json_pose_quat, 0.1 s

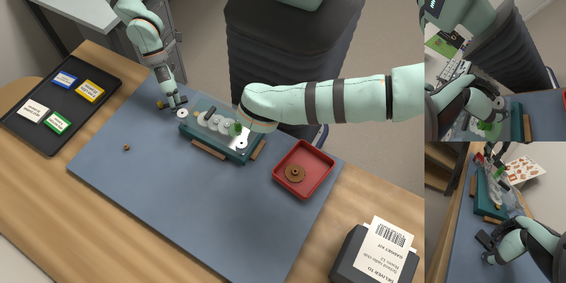R 376 -161 849, 0 0 -100, 62 79 0, 35, tips 13 16 105, 18 64 106, 3 62 105. L 353 90 918, 0 1 -100, 79 61 1, 30, tips 13 -17 105, 18 -61 105, 3 -59 105. Base. Camera 734 285 1558, -37 -34 -86, -55 83 -10
{"right": {"position": [0.376, -0.161, 0.849], "rotation": [0.002, -0.326, -0.945, -0.001], "gripper": 0.035, "thumb": [0.013, 0.016, 0.105], "index": [0.018, 0.064, 0.106], "middle": [0.003, 0.062, 0.105]}, "left": {"position": [0.353, 0.090, 0.918], "rotation": [0.001, -0.443, -0.896, -0.005], "gripper": 0.030, "thumb": [0.013, -0.017, 0.105], "index": [0.018, -0.061, 0.105], "middle": [0.003, -0.059, 0.105]}, "base": [0.000, 0.000, 0.000]}

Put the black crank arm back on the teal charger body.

{"right": {"position": [0.376, -0.161, 0.848], "rotation": [0.001, -0.326, -0.945, -0.001], "gripper": 0.026, "thumb": [0.013, 0.020, 0.105], "index": [0.018, 0.058, 0.106], "middle": [0.003, 0.057, 0.105]}, "left": {"rotation": [0.000, -0.224, -0.975, 0.000], "gripper": 0.032, "middle": [0.003, -0.060, 0.105]}}
